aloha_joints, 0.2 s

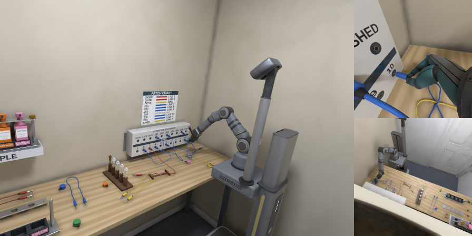R joints 3 42 6 99 89 -31 12, 619 -55 102, 71 17 -69, -2 -97 -26, 0, tips 11 31 104, 14 44 106, 6 37 57. Torso joints 578. Base. Camera -503 1244 777, 68 -68 -26, -68 -73 11
[0.046, 0.737, 0.104, 1.735, 1.559, -0.536, 0.210, 0.00, 0.011, 0.031, 0.104, 0.014, 0.044, 0.106, 0.006, 0.037, 0.057, 0.578, 0.000, 0.000, 0.000]

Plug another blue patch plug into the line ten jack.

[0.054, 0.782, 0.117, 1.654, 1.604, -0.542, 0.143, 0.00, 0.015, 0.047, 0.097, 0.017, 0.026, 0.098, 0.006, 0.037, 0.056, 0.578, 0.000, 0.000, 0.000]
